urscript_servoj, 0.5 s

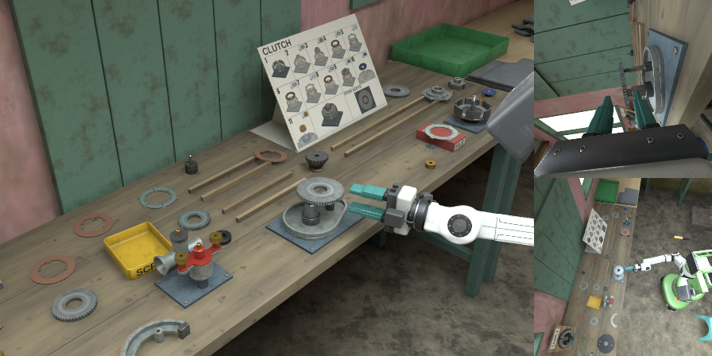R joints 112 46 -113 104 -108 -6 60, 814 -193 908, 100 2 -1, -1 0 -100, 36. Torso joints 407. Base. Camera 467 826 1625, 41 -74 -53, -88 -48 -2
servoj([1.9500, 0.8090, -1.9688, 1.8161, -1.8832, -0.1072, 1.0459])
rq_move(156)
set_torso([0.407])
set_base([0.000, 0.000, 0.0000])

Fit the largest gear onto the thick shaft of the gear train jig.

servoj([1.9225, 0.8447, -1.9937, 1.7923, -1.8978, -0.1757, 1.0910])
set_base([0.000, 0.000, -0.0004])
